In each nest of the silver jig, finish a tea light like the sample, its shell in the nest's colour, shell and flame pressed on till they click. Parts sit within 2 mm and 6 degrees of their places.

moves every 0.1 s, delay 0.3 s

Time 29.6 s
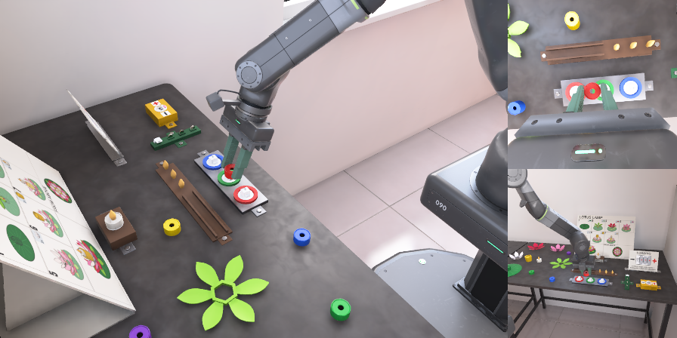C541 R493654428469593480445499583031e565525421

R503500498
hold
hold
hold
hold
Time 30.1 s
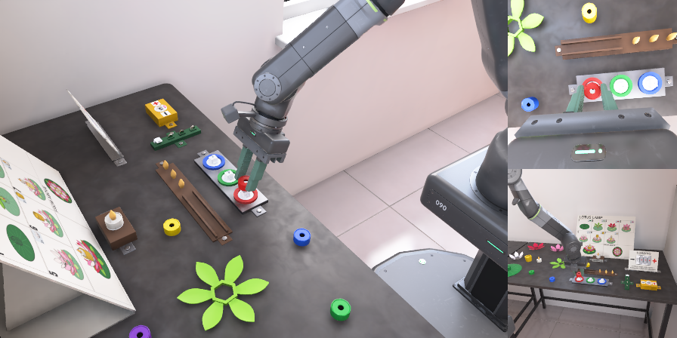C541 R499655422469593480444500583031e567523418

R501504499
R500509498
R500510498
R501508499
R502508500
R501507500
R501506500
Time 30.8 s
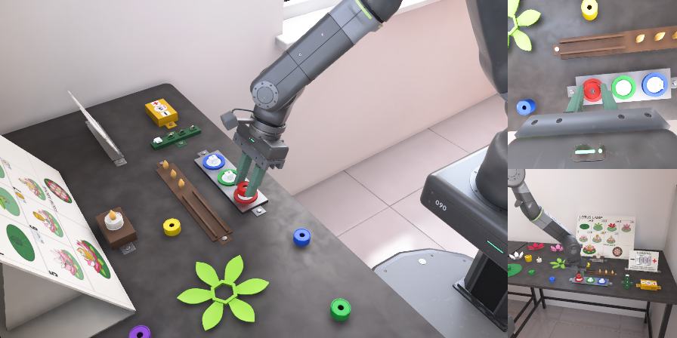C541 R499659422469593480444500583031e565525418

R501509499
R501511499
R501513499
R501513499
hold
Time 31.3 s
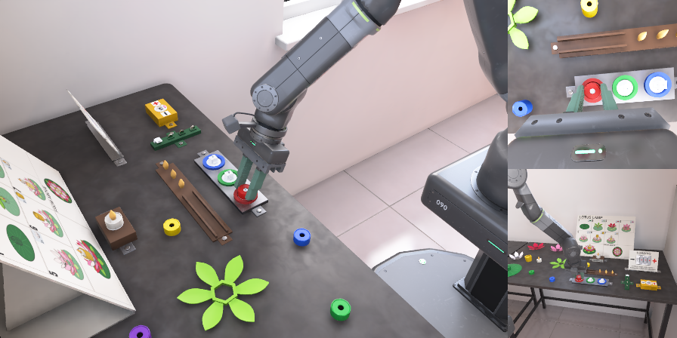C541 R499661422468593479444499583031e563527418

hold
R501506499
R501501499501500499511
R502499499
R502499500500500499500
hold
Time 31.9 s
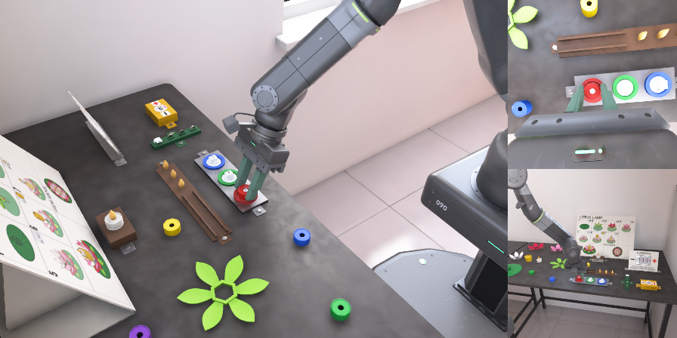C541 R499661422468593480445500583031e563527418

hold
hold
R500492498
R500484494
R505481480500498500500
R511482466501495500500
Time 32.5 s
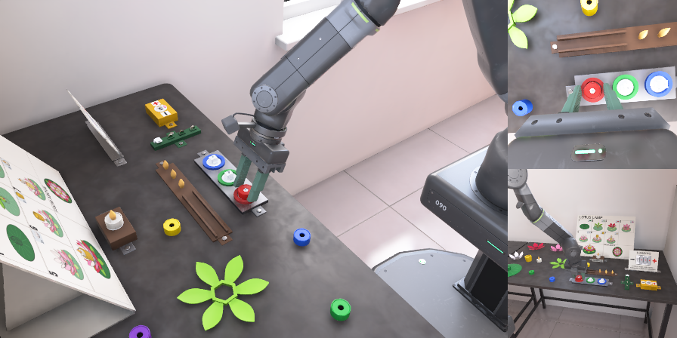C541 R499661422470593480445500583042e563526418

R518486458501494500500
R525490456500494499500
R529494456500495499500
R530496457501495499500
R531498457501494499500
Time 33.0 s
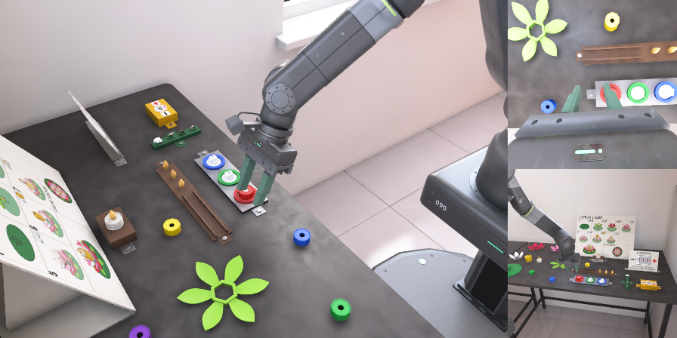C541 R503653409471593479440499580042e571520411

R531499458500494500500
R532500458500494500500
R532501459500494499500
R532502460500494499500
R531504461500495499500
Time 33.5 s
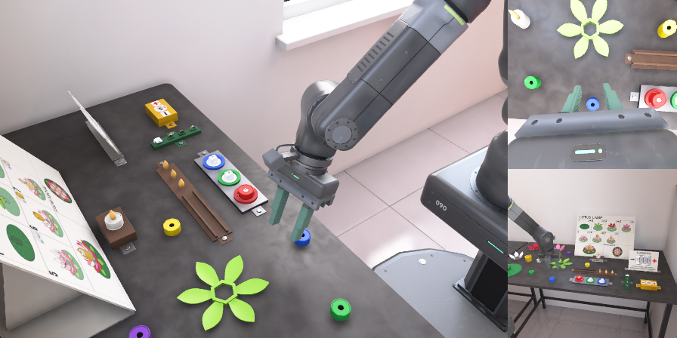C541 R519651385474594477432499573042e582516399

R528504466500495499500
R523504472500496500500
R517504480500497500500
R512503486
R506501493499499499500
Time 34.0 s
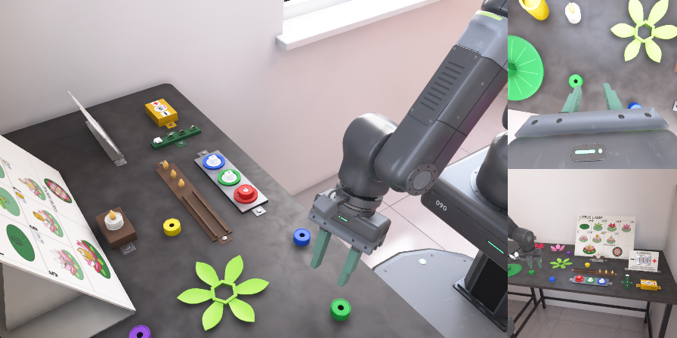C541 R535653363478595476425500566042e590515387

hold
hold
hold
hold
hold
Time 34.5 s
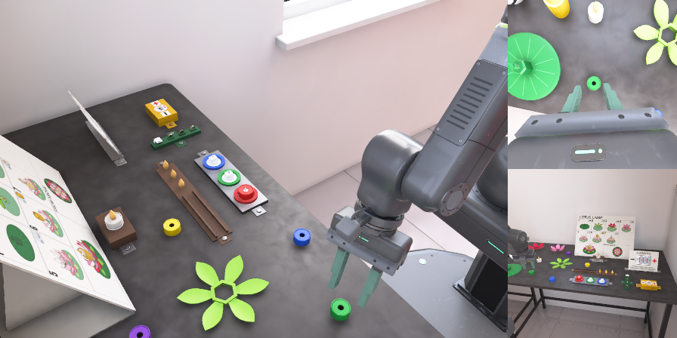C541 R541654357480595475423500563042e592515383

hold
R500500501
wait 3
R499506499
R497513498
R496517497
R497517497
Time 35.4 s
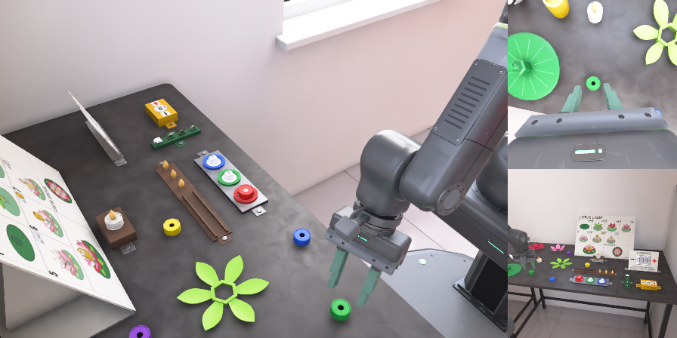C541 R540654357480595475423500563042e591515383

R498514498
R499509498
R499504499500500501500
hold
hold
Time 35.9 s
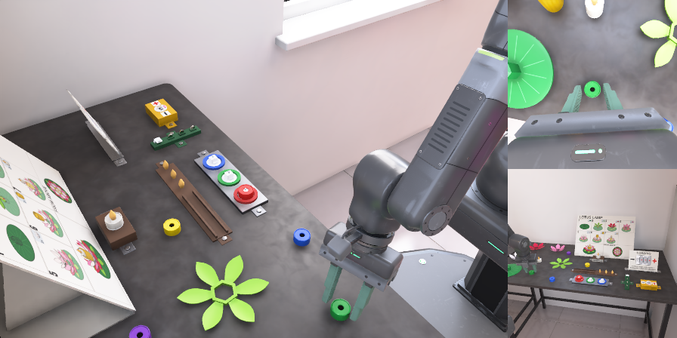C541 R538663355480595475422500563042e584521378

R501499501500500500477
hold
hold
hold
hold
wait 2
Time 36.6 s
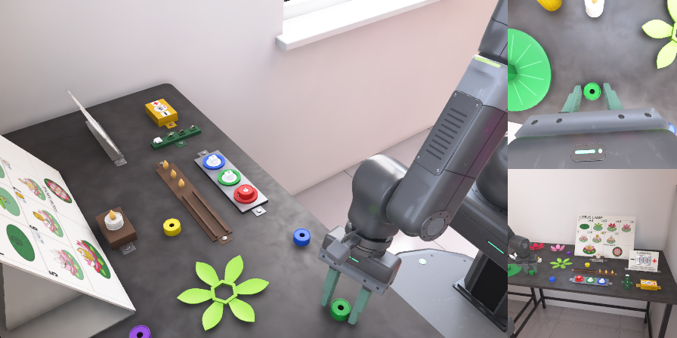C541 R538664355479595475422500563042e584522377

hold
R500491502
R497483507
R489480520500502500500
R481480532500505500500
R475483541500506500500
R473488545500506500500
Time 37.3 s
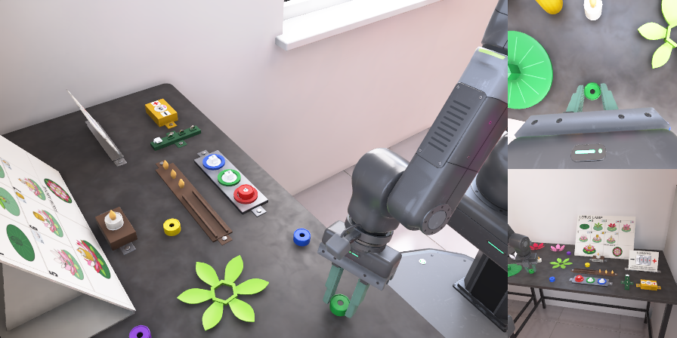C541 R538660356479595475422500563031e586519380

R472492546500506500500
R472495546501506500500
R473497547501506500500
R473498546501507501500
R473498546500507501500
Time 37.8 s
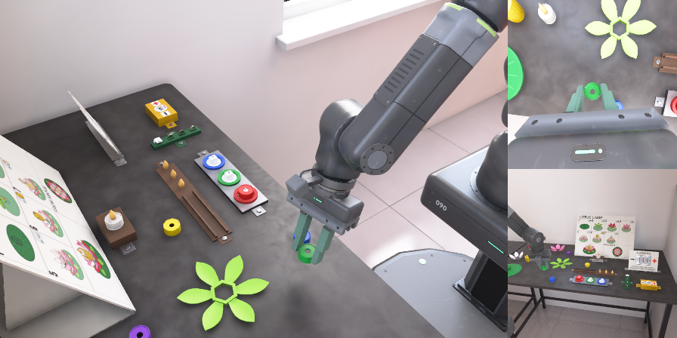C541 R524653378477594476429501571031e583516395

R473499546500506500500
R473501546500506500500
R472502546501506500500
R473503546501507501500
R474504544500507501500
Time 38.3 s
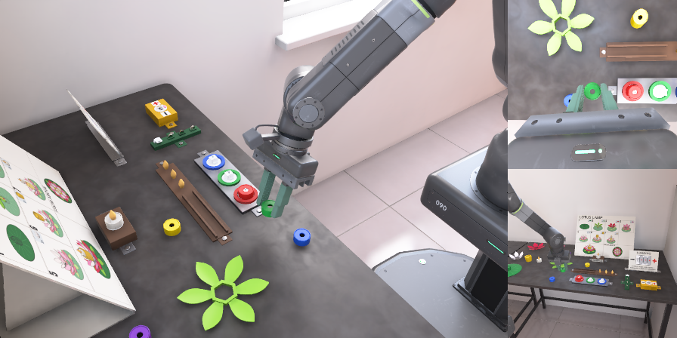C541 R509652403475595479438501579031e575518408

R477504539500505500500
R481504532501504500500
R487503523501504501500
R491502516
R496500508
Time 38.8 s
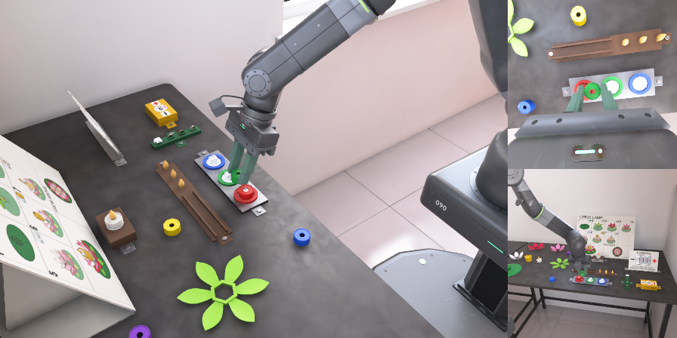C541 R494654428473595482447501585031e565525420

R500500502
hold
hold
hold
hold
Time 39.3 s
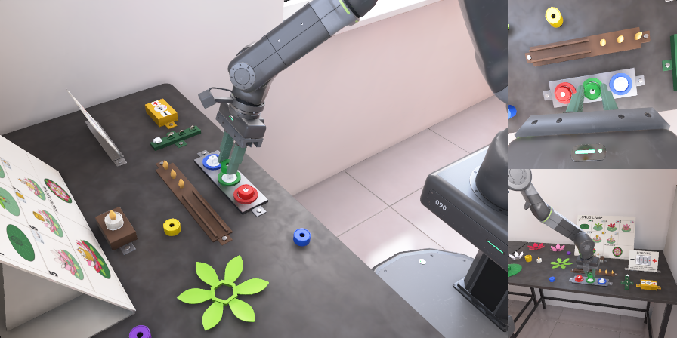C541 R490655435471594484450499587031e562528424

hold
R502499499
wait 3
R501504500
R501509500500501500500
R501511500
R501509500
R501507500
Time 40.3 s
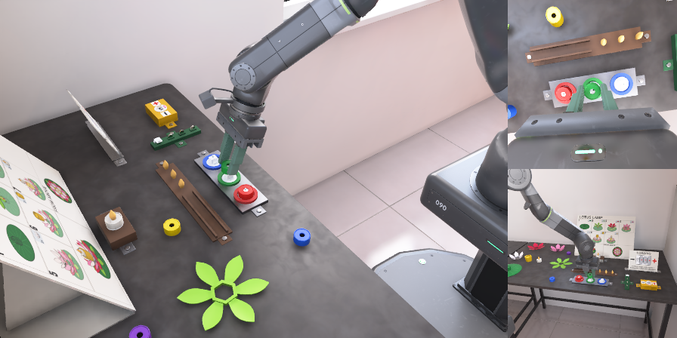C541 R490656435471595484450500587031e562528424

R501507500
R501506499
R502508499
R502511499
R501513499
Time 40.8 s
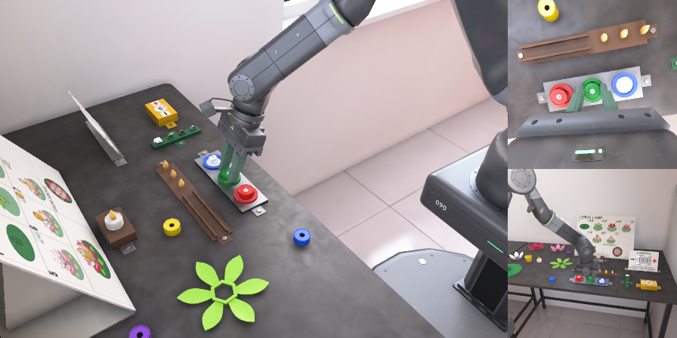C541 R490661435471594484451500587031e559531424

hold
hold
R501506499
R501500500500500498511
R501499500
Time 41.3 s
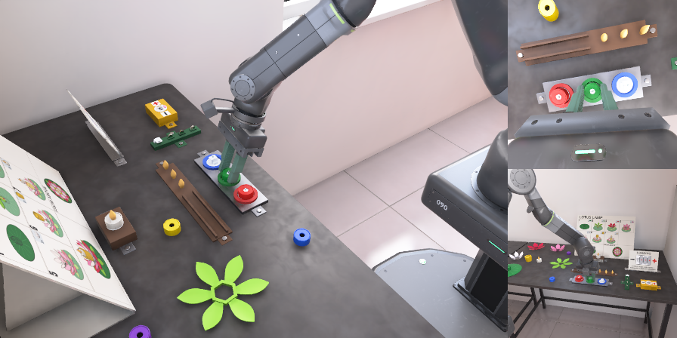C541 R490661435470594484451499587031e558531424

hold
hold
hold
hold
R502490499
R505483496
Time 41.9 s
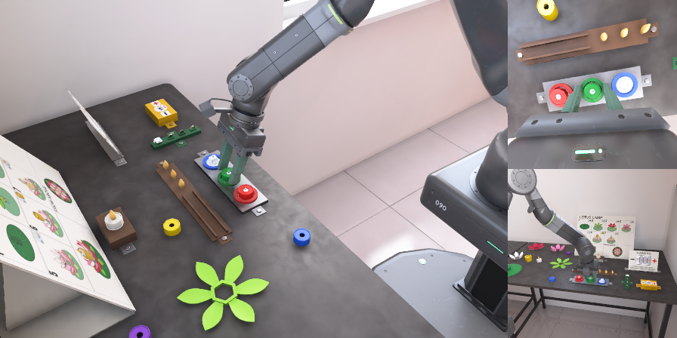C541 R490661435472595484451500587042e559531424

R515480485500499501500
R526482474500498500500
R534486466500498500500
R536492463500498500500
R537496462500498500500
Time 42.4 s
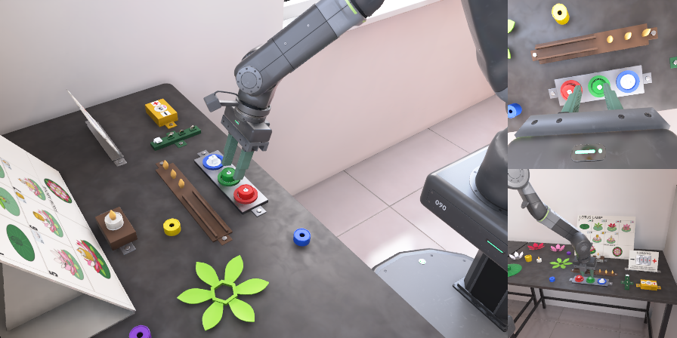C541 R494655431472594484450500587042e564527422

R537499463500498500500
R538501463500498500500
R536502464500498500500
R531503468499498500500
R526504473
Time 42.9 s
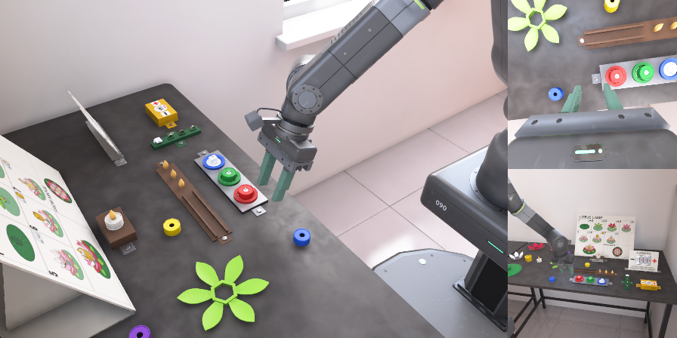C541 R511652413472595483448500585042e576517412

R520503481500499500500
R514502487
R507501493
hold
hold
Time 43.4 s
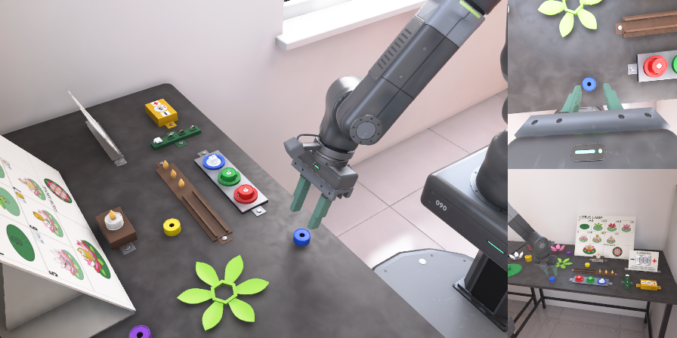C541 R527654396472594482445499584042e583514403

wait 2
R501500500
R500500500
R500500501
hold
R501500500
hold
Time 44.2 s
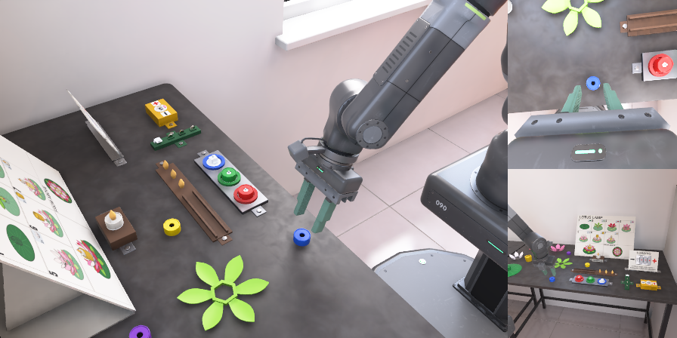C541 R528654395472594482445500584042e584514402

R501501500
R499506499
R497512498
R496516497500499500500
R496518497
R497514498
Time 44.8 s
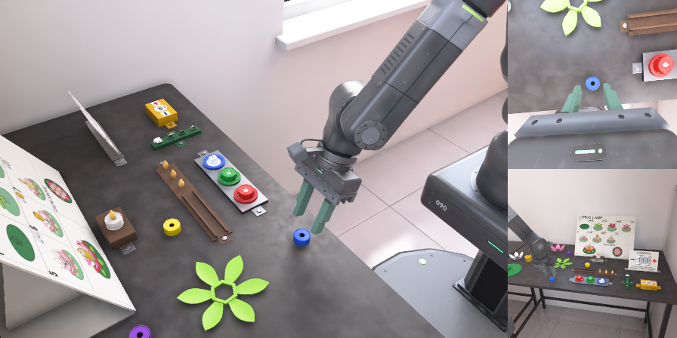C541 R528655395472594482445500584042e582515401

R498509499
R500504499
hold
R501499500
R501499501500500500477
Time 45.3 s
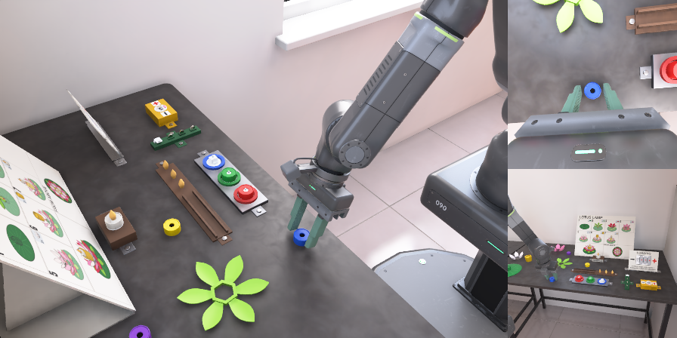C541 R526663394473594482444500583042e574520399

hold
hold
hold
hold
hold
hold
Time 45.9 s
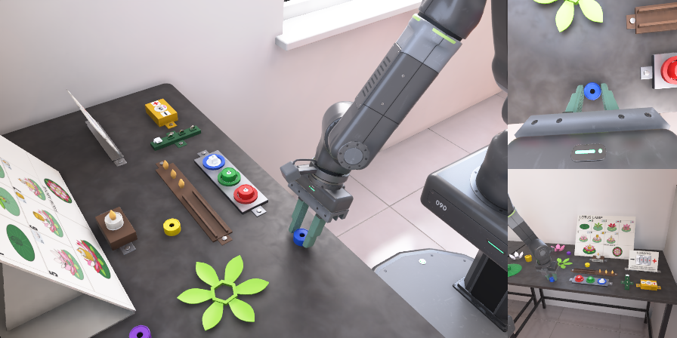C541 R526664394473595482444500583031e574521399

hold
R499491501
R496483505
R487479517500501500500
R477480530500503500500
R469484538500503500500
R467489540500503500500
R466494541500504500500
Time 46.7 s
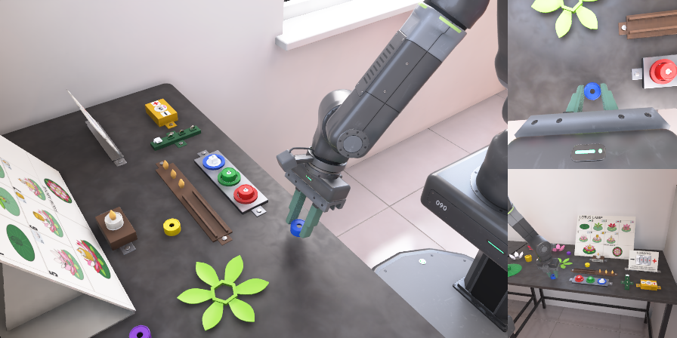C541 R523658397473595482445500583031e577518402

R466496542500504500500
R466498542500503501500
R466500542501503501500
R467501541501504500500
R468502540500504500500
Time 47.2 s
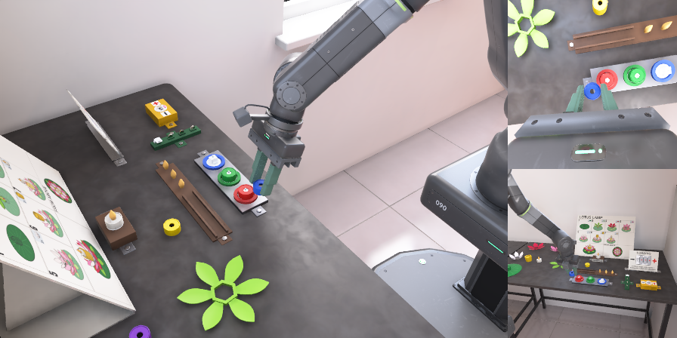C541 R505653419472595483450501587031e572520415

R471503536500503501500
R476504530501502501500
R483503521501502501500
R489502514
R495501508500501500500
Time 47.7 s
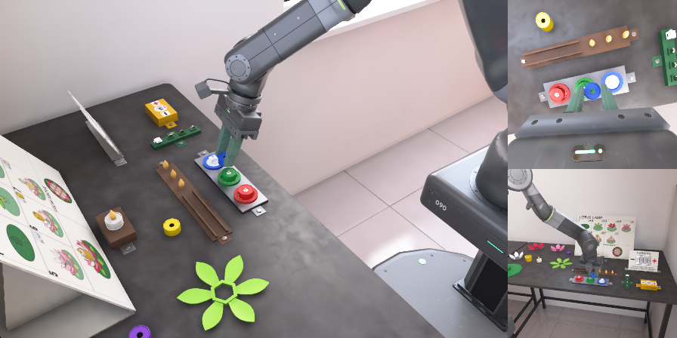C541 R487654441471595485456501590031e561529427

R499500502
hold
hold
hold
hold
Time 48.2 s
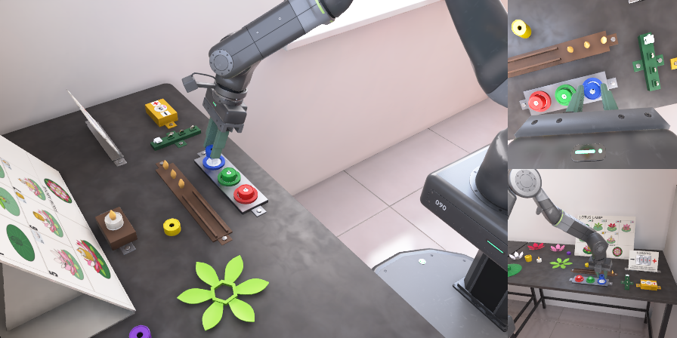C541 R481655449471595486458500591031e558533430

R502499499
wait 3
R501504500
R501509501
R501510500
R501508500
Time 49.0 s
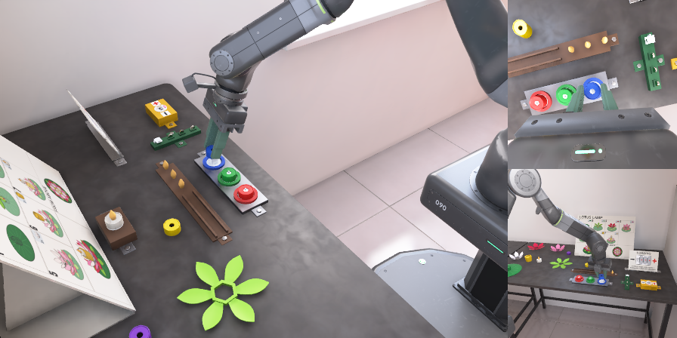C541 R481655448471595486458500591031e558533430

R501507500
R501507500
R501506499
R501509499
R501511499
